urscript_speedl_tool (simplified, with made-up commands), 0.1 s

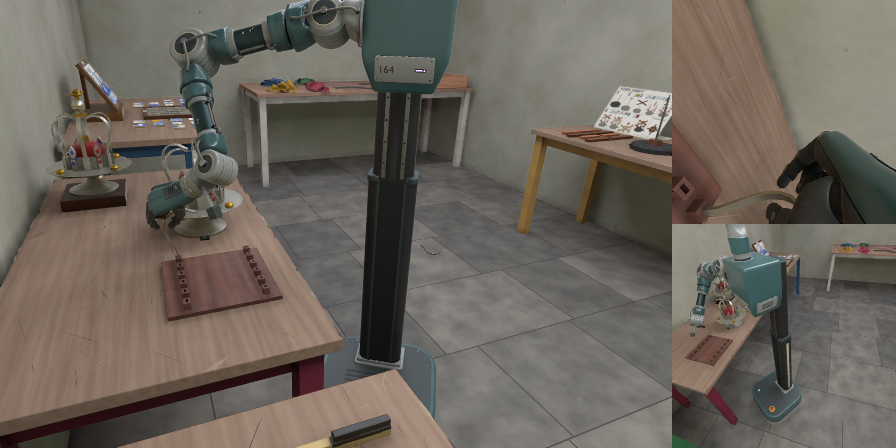R -408 453 1004, -32 81 49, -90 -9 -44, 8, tips 15 31 124, 15 64 126, 6 44 74, -10 40 66, -21 39 59. Base. Camera 1308, 1 40 92, 100 -3 0

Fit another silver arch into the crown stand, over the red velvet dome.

speedl(in_tool([0.000, 0.000, 0.007, 0.00, 0.00, 0.00]), a=5)
rq_move(233)
set_thumb([0.000, 0.000, 0.000])
set_index([0.000, 0.000, 0.000])
set_middle([0.000, 0.000, 0.000])
set_ring([0.000, 0.000, 0.000])
set_little([0.000, 0.000, 0.000])
set_base([0.000, 0.000, 0.00])
